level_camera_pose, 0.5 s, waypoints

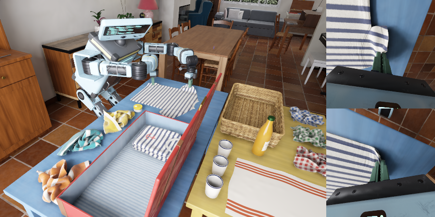R -51 717 1499, 5 100 6, -14 -5 99, 3. L 243 696 1436, 6 100 3, 58 -6 81, 3. Base. Camera 740, 2 54 84, 100 -4 0
R487679625505600506486495599003 L561674609506600503558494581003 B500500500

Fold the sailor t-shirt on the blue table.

R486675621511599513508486599003 L556663599513599507551487585004
